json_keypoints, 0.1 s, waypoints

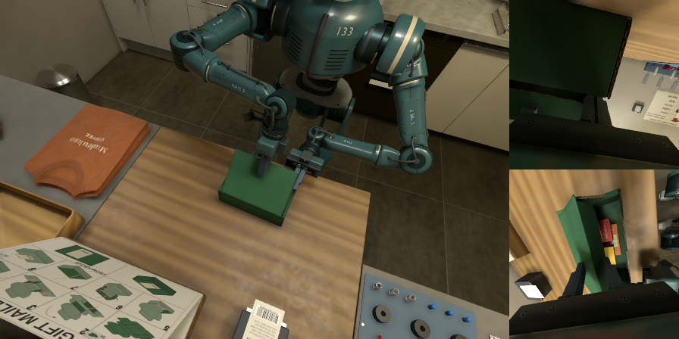R 461 2 948, 29 1 -96, -96 -2 -29, 33. L 451 100 899, 100 1 -5, -1 100 3, 2. Base. Camera 872 135 1594, -51 -20 -84, -44 90 5
{"right": {"points": [426.8, 1.0, 1062.6, 486.3, 2.8, 955.1, 435.9, 1.5, 940.0]}, "left": {"points": [331.3, 98.5, 904.9, 451.1, 111.0, 899.1, 451.3, 88.9, 898.5]}, "base": [0.0, 0.0, 0.000]}

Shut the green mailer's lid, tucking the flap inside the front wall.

{"right": {"points": [415.8, -0.9, 1054.5, 490.3, 0.8, 957.3, 446.9, -0.3, 936.0]}, "left": {"points": [329.6, 100.5, 905.5, 449.4, 110.3, 897.7, 449.3, 90.2, 897.3]}, "base": [0.0, 0.1, 0.000]}
